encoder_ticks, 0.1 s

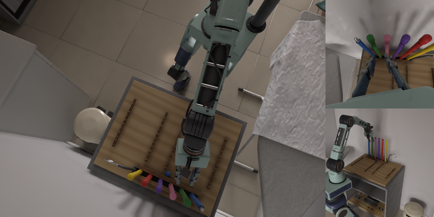R joints -16 27 5 89 6 31 -16, 658 256 301, 49 28 -83, 52 -86 2, 33. Torso joints 394. Base. Camera 647 159 1100, -17 -14 -97, -60 80 -1
1865,2356,2108,3059,2114,2398,1872,33,394,0,0,2048

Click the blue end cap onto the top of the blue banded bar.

1864,2368,2098,3188,2123,2192,1895,33,394,0,0,2048
